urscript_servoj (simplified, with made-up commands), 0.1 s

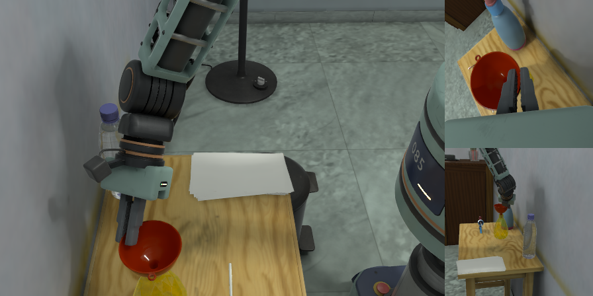R joints 1 57 -1 95 77 43 54, 657 128 183, 23 64 -73, 87 -48 -15, 5. Torso joints 168. Camera 551 514 748, -6 -72 -69, -100 9 0
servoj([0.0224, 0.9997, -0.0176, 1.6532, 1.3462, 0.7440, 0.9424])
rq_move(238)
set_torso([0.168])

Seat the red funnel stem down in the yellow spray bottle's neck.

servoj([0.0257, 1.0162, -0.0130, 1.6458, 1.3535, 0.7389, 0.9296])
rq_move(243)
